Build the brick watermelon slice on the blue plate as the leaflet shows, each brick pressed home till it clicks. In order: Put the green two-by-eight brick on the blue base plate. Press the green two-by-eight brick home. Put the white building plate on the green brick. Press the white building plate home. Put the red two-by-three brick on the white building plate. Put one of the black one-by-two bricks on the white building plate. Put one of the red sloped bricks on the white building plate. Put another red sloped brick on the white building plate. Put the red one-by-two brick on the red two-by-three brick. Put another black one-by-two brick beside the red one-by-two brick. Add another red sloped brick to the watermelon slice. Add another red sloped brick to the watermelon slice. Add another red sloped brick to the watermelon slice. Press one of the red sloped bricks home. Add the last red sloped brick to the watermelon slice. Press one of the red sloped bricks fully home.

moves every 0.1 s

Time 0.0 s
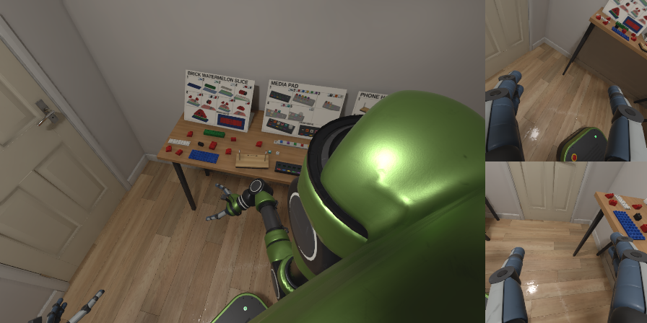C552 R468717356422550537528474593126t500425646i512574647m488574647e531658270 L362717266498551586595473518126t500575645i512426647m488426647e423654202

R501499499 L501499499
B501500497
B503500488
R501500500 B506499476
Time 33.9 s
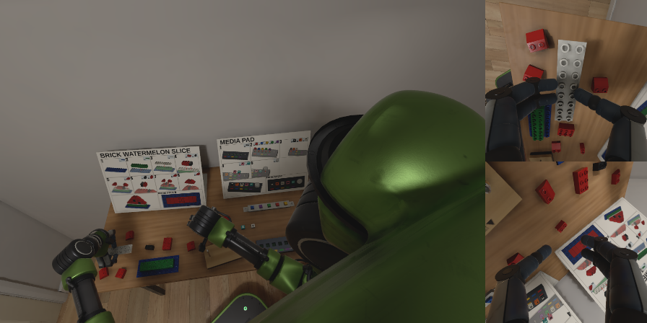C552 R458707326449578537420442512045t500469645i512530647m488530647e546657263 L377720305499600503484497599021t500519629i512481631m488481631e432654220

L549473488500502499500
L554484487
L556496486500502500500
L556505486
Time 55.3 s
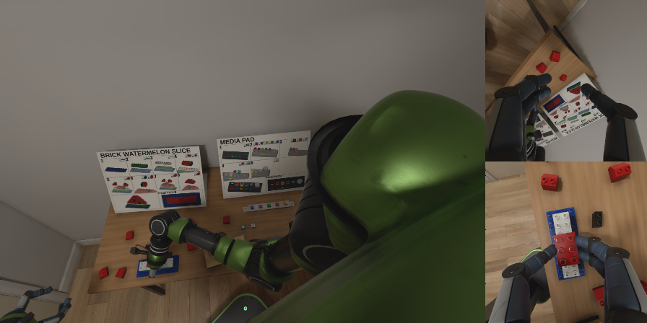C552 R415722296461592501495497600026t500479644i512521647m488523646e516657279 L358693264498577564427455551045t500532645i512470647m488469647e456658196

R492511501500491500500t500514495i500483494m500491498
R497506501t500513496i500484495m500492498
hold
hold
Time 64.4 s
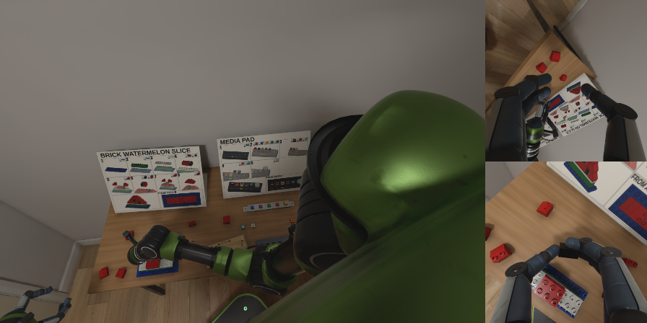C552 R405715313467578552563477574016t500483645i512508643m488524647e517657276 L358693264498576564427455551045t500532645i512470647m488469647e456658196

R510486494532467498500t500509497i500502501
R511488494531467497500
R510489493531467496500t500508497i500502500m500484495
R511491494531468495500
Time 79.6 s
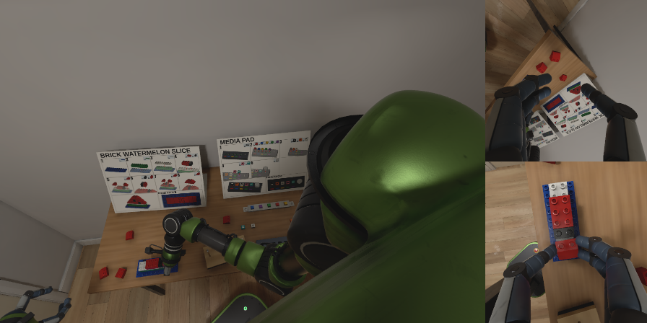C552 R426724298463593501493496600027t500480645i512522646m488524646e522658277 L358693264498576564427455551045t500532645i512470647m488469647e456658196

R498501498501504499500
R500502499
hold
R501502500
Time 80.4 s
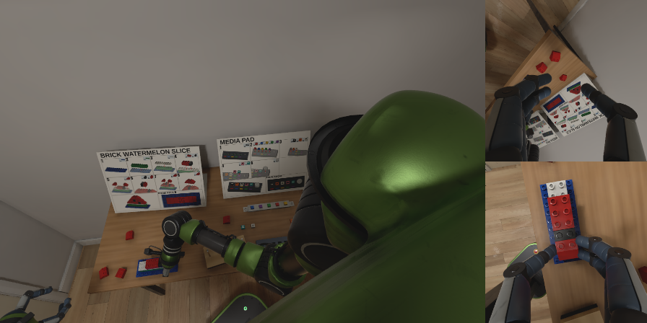C552 R426726298463593502496496600026t500480645i512522646m488524646e522658277 L358693264498576564427455551045t500532645i512470647m488469647e456658196

R500511500t500516494i500483494m500491498
Rt500518493i500481493m500489497
R500508500t500519492i500479492m500487496
hold
Rt500520492i500482495m500486496
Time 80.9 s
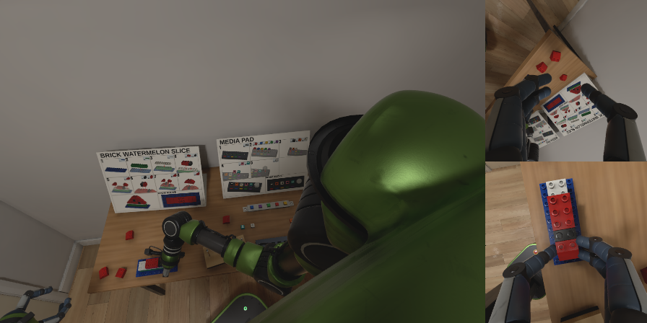C552 R425727298462593502496496600026t500480644i512522646m488524646e521658277 L358693265498576564427454551045t500532645i512470647m488469647e455658197

Rt500520492
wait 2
R500503500t500510497i500491498m500493499
R500500500t500499500i500499500m500499500
R500499500t500498500i500501500m500501500
Rt500497500i500502500m500502500
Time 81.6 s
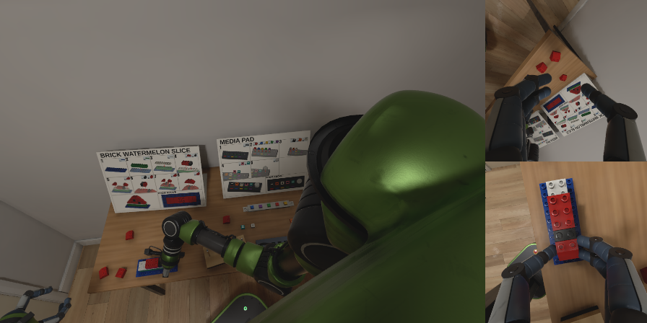C552 R425726298463593502496496600029t500479644i512524646m488525646e522658277 L358693265498576564427455551045t500532645i512470647m488469647e455658196

Rt500497500i500504500m500504500
Rt500493501i500506500m500506500
R502495499t500492501i500505500m500504500
R501490499m500501500
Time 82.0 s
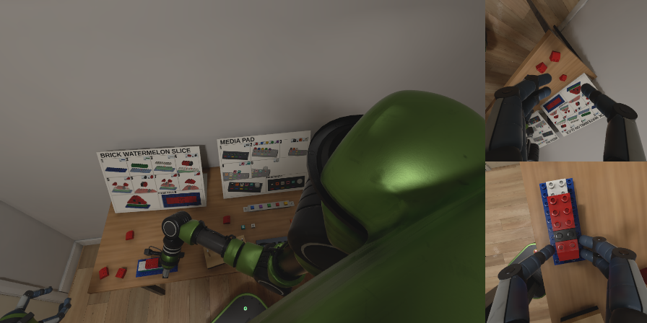C552 R426726298463593502496496600040t500472645i512529646m488530646e522658277 L358693264498576564427455551045t500532645i512470647m488469647e456658196

R498479499501500501500
R492469498501500502500
R479461496502500505500
R466460493503500507500
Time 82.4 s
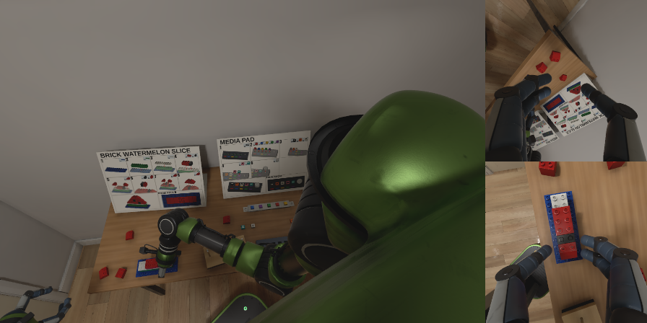C552 R423718297461592503496494600044t500469645i512530646m488530646e522658276 L358693264498576564427455551045t500532645i512470647m488469647e456658196

R451470490505500509500m500500501
R441482487506501510500
R436498486506501510500
R435510486505501511500
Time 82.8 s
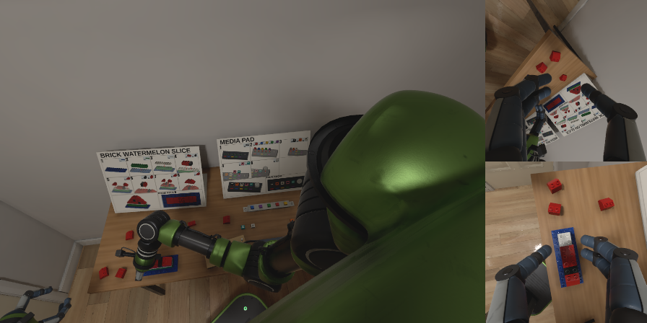C552 R405710294452587509497488599044t500469645i512530646m488530647e513656279 L358693264498577564427455551045t500532645i512470647m488469647e456658196

R439521487505500511500
R447528489505500510500
R459531491504500508500
R471531494503500507500
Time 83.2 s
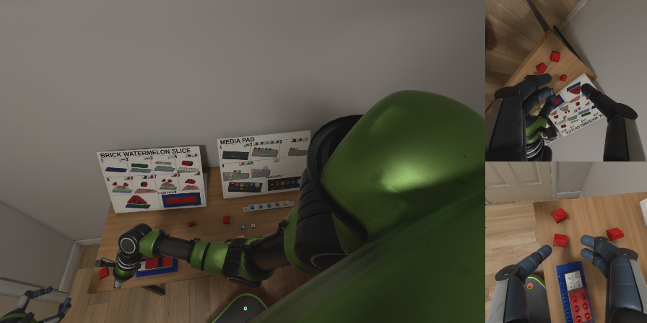C552 R386718290443581514499482598044t500469645i512530646m488530647e500653280 L358693264498577564427455551045t500532645i512470647m488469647e456658196

R484525496502500505500
R493518498
hold
R501504500
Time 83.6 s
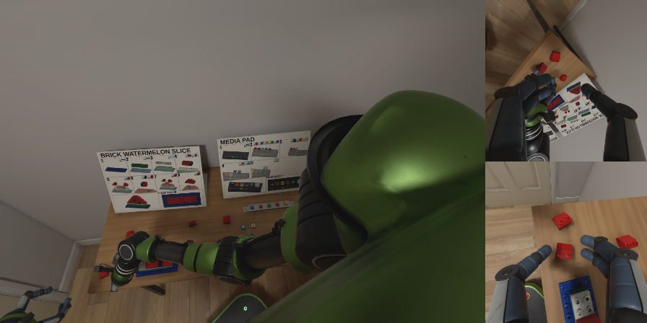C552 R381725289440578516500480598044t500469645i512530646m488530647e495651280 L358693264498576564427455551045t500532645i512470647m488469647e456658196

hold
hold
hold
R501501500
R501503499
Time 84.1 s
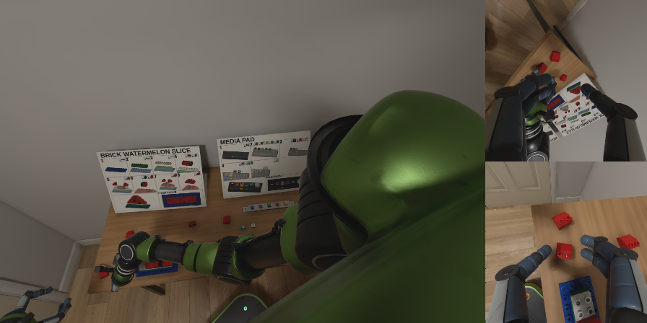C552 R381726289440578516500480598044t500469645i512530646m488530647e494651280 L358693264498576564427455551045t500532645i512470647m488469647e456658196

R500507499
R500510499
R500514500
R500515500
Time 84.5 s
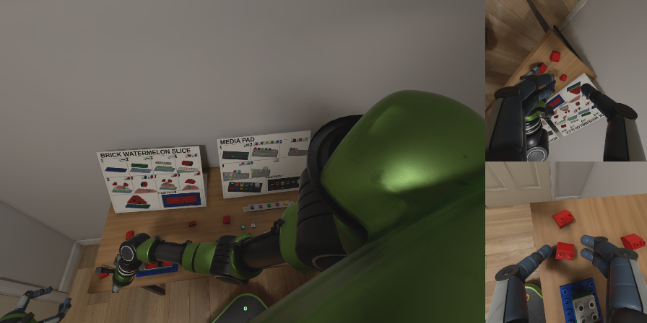C552 R380729289440578516500481598044t500469645i512530646m488530647e493650281 L358693264498576564427455551045t500532645i512470647m488469647e456658196

R501513500
R501509500
R502505500
R501502500
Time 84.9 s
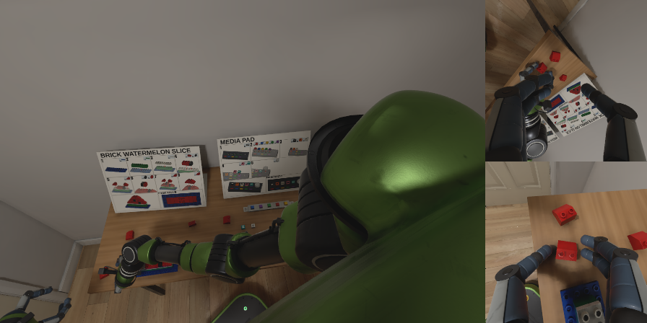C552 R380733289440578515500481598044t500469645i512530646m488530647e490649281 L358693264498576564427455551045t500532645i512470647m488469647e456658196

hold
R501500500
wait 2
Rt500503500i500496500m500495499
Rt500511500i500488500m500487499
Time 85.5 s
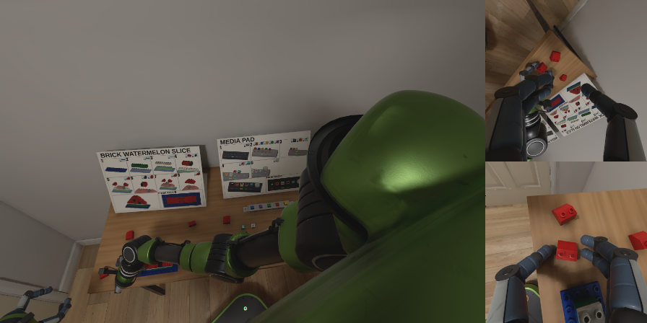C552 R380733289440578515500481598043t500470645i512530646m488529647e490648281 L358693264498576564427455551045t500532645i512470647m488469647e456658196

hold
Rt500502500i500499500m500499500
Rt500505499i500496499m500496499
Rt500513495i500491497m500489496
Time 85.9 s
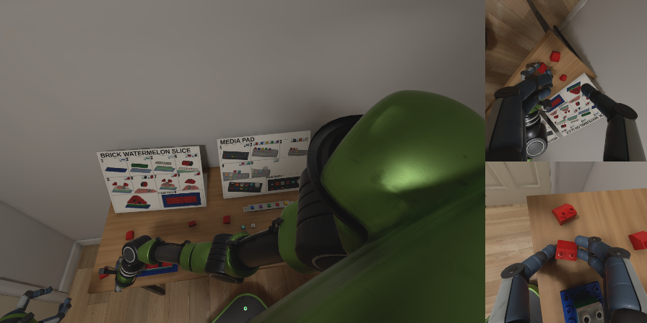C552 R380733289440578516500481598029t500476645i512522646m488522647e490648281 L358693264498576564427455551045t500532645i512470647m488469647e456658196

Rt500521491i500484494m500482494
hold
Rt500518493i500491497m500479493
Rt500515495m500476491
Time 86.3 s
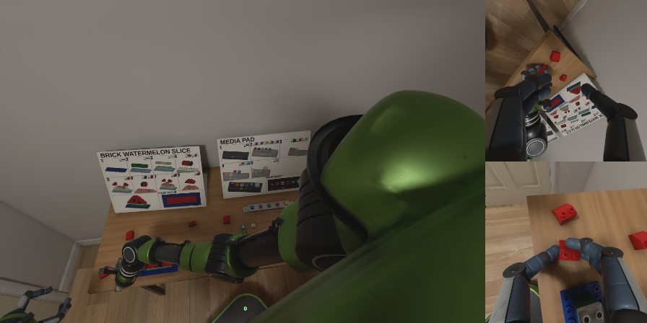C552 R380733289440578516500481598015t500484642i512507641m488525647e490648281 L358693264498576564427455551045t500532645i512470647m488469647e456658196

Rt500513496m500474491
hold
Rt500514495i500499500m500473490
hold
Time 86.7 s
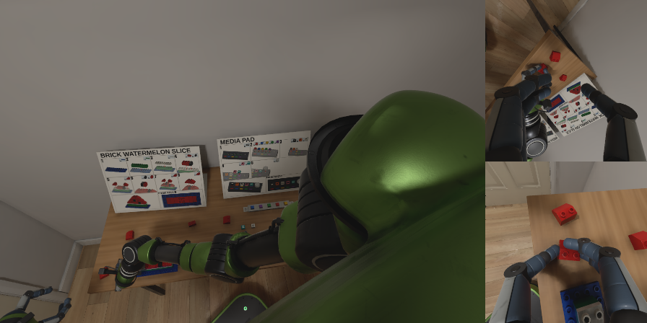C552 R380733289440578516500481598014t500483643i512504641m488524647e490648281 L358693264498576564427455551045t500532645i512470647m488469647e456658196

hold
R502496500t500513495m500475491
R502492500t500513496i500501501
R503484500500499500500t500512496
R505475501501498500500m500476491
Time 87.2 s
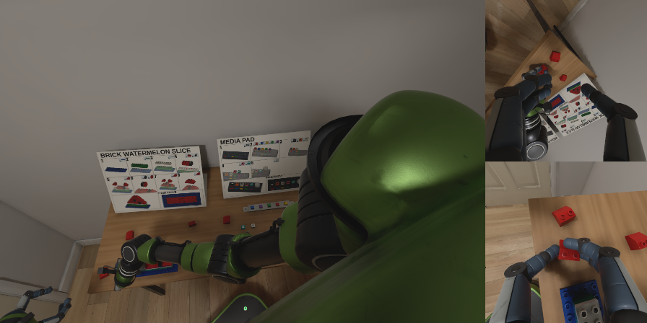C552 R381730289440578515499480598015t500483644i512505642m488524647e491649281 L358693264498576564427455551045t500532645i512470647m488469647e456658196

R512467503500494500500t500511496i500501500m500478492
R521462506500491500500i500502500m500480493
R532467509500486500500t500510497i500502501m500479493
R540476511500483500500i500502501m500478492
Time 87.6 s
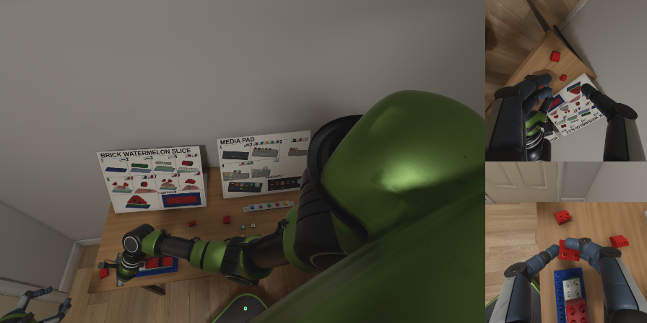C552 R387719291439578509488480597016t500482644i512507642m488524647e500653281 L358693264498576564427455551045t500532645i512470647m488469647e456658196

R543492512500483500500
R539504511500484500500
R530513507500488500500
R521515504500492500500m500479493
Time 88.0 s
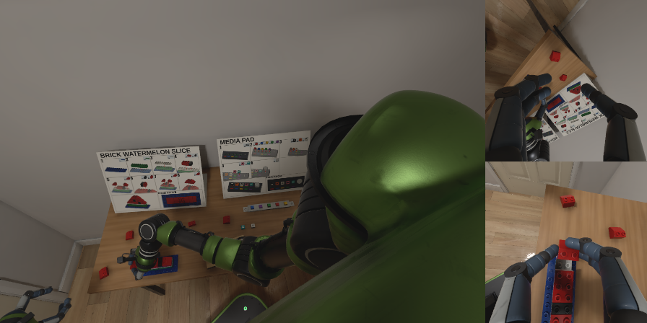C552 R399720294438578498472480594017t500482644i512507643m488523647e507655281 L358693264498576564427455551045t500532645i512470647m488469647e456658196

R513512502500496500500
R507508501500498500500
hold
hold
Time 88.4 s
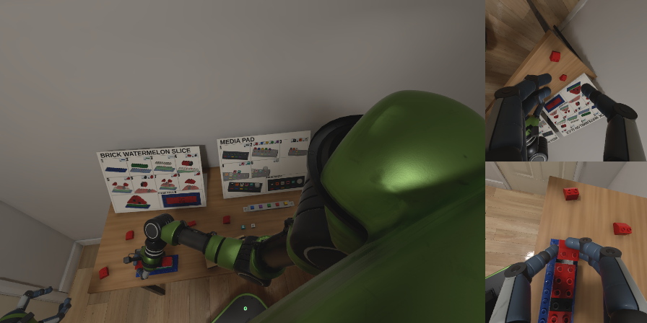C552 R401723294438578496470480593017t500482645i512507643m488523647e509655281 L358693264498576564427455551045t500532645i512470647m488469647e456658196

hold
R504501499503500500500
R507503499506500500500
R507503498
R505502499
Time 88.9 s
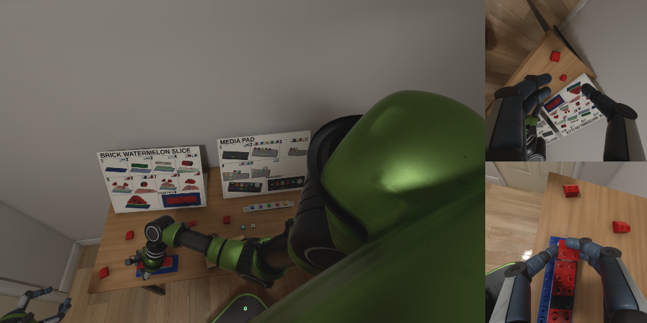C552 R403724294438578500470476592017t500482645i512507643m488523647e511656280 L358693264498576564427455551045t500532645i512470647m488469647e456658196

R502501499
R501502500t500510497
hold
R501502500
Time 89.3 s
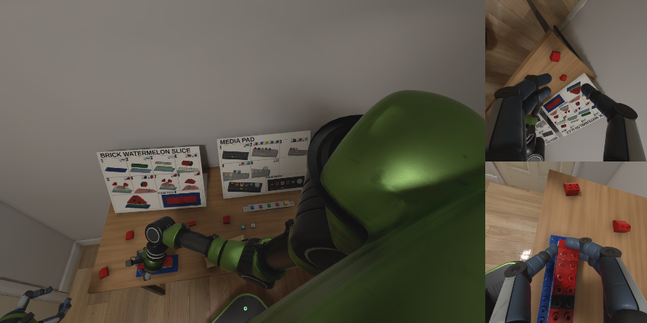C552 R403725294438579500469475592017t500481645i512507643m488523647e511656280 L358693264498576564427455551045t500532645i512470647m488469647e456658196

R500504500
R500507500t500510497i500501501m500481494
R499509500
R499510500t500509497
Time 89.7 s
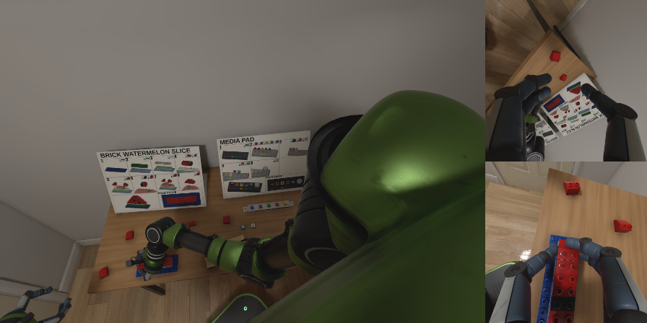C552 R402726295438578500470475592017t500481645i512508643m488523647e509656281 L358693264498576564427454551045t500532645i512470647m488469647e455658196

R499508500i500501500m500482494
hold
L500500500
Rm500480493
Rt500511497i500498500m500479493
Rt500512496i500498499
hold
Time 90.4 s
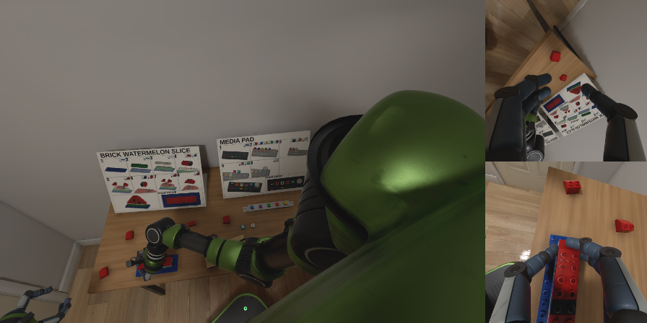C552 R402727295438578500470475592016t500482644i512507642m488523647e509656281 L358693265498576564427454551045t500532645i512470647m488469647e455658196

hold
R501502500t500506498m500489497
R501500500t500499500i500501501m500499500
Rt500498500i500502501m500501500
R501500500t500497500i500504501m500502500
Rt500497500i500505501m500504500
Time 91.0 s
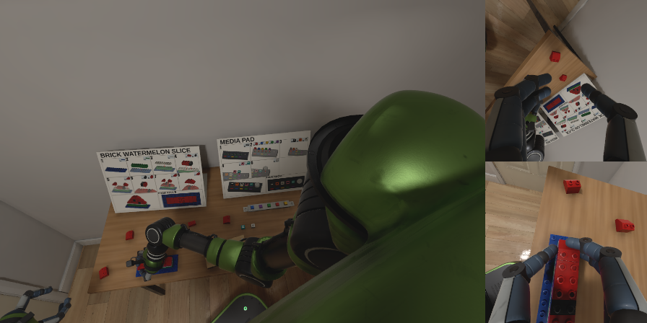C552 R402727294438579500470476592021t500479645i512509643m488525647e509656281 L358693264498576564427455551045t500532645i512470647m488469647e456658196

R502498499t500492501i500514502m500508500
R502495499501499500500t500490501i500517503
R502491499502499500500t500493501i500516502m500503500
R503482498505497499500
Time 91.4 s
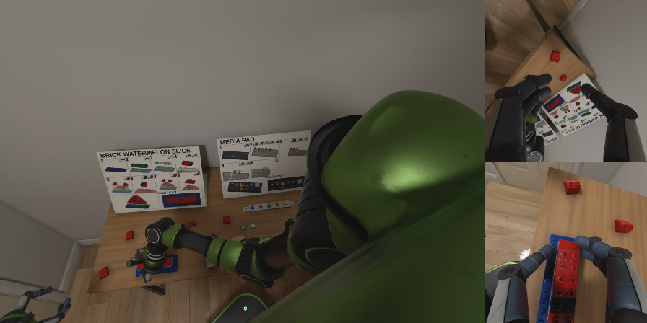C552 R402726294438579501469475592041t500470646i512524646m488531647e510656280 L358693264498576564427455551045t500532645i512470647m488469647e456658196

R506473497508495498500t500499500i500506501
R512466501515490496500
R519465507520487494500
R525471518525484491500i500501500
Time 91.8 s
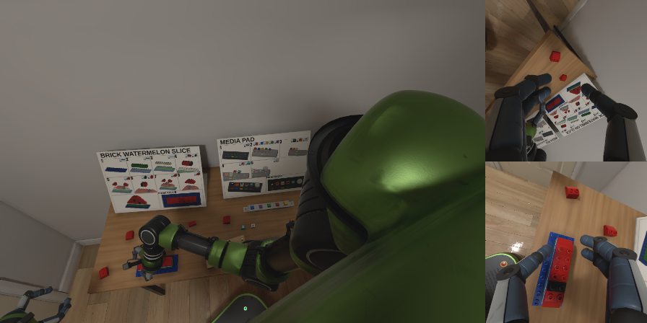C552 R406716295441580506460464584044t500469646i512530647m488531647e513657278 L358693264498576564427455551045t500532645i512470647m488469647e456658196

R528480528526483490500
R530490537527482488500
R531498541527482487500
R532504543527482486500
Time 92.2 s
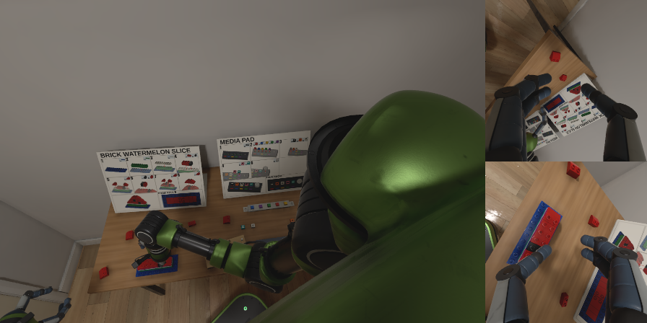C552 R415712305448583519439448560044t500469646i512530647m488531647e515657278 L358693264498576564427455551045t500532645i512470647m488469647e456658196

R533507543526482485500
R533510542526482484500
R534512540525482483500
R534515539525482481500
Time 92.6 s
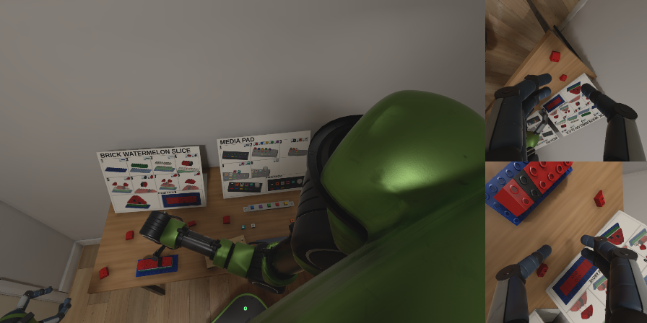C552 R426714320457583534421447530044t500469646i512530647m488531647e517657277 L358693264498576564427455551045t500532645i512470647m488469647e456658196

R534517538524483481500
R534517537523483480500
R533518535522483480500
R530517531519485481500
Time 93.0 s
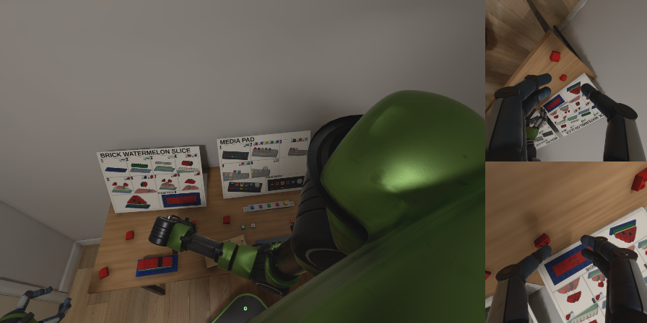C552 R437720332467581548408462500044t500469646i512530647m488531647e520658276 L358693264498576564427455551045t500532645i512470647m488469647e456658196

R525517525516487483500
R517514517512491488500
R510511509508494492500
R505506504
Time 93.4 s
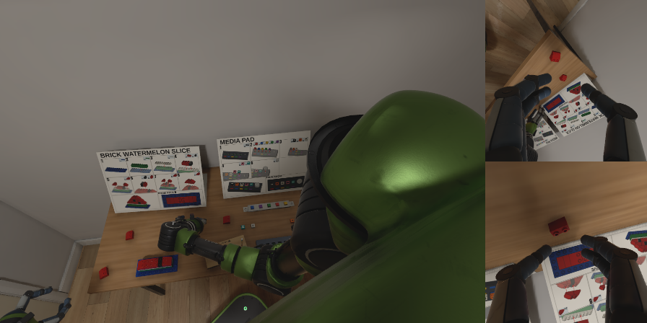C552 R443725339473578556404478484044t500469646i512530647m488531647e520658276 L358693264498576564427455551045t500532645i512470647m488469647e456658196

hold
hold
hold
R501501499
R500504499
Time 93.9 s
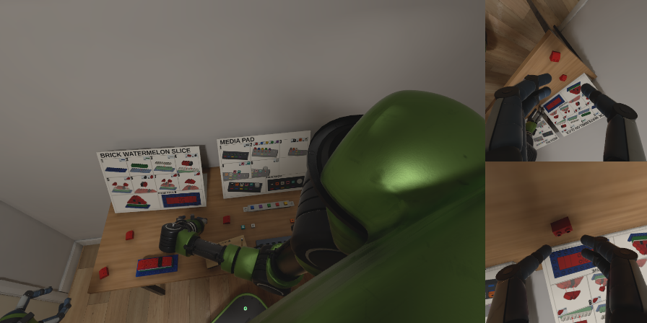C552 R444726340473578557404480483044t500469646i512530647m488531647e520658276 L358693264498576564427455551045t500532645i512470647m488469647e456658196

R500508499
R500511499
R501515498
R501516499
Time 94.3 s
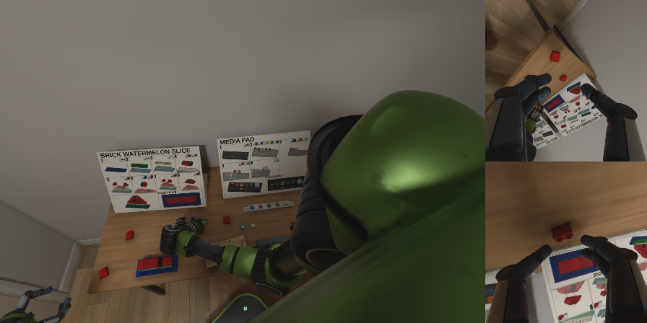C552 R443729340473578557404480483044t500469646i512530647m488531647e519658277 L358693264498576564427455551045t500532645i512470647m488469647e456658196

R501514499
R501510500
hold
R501503499
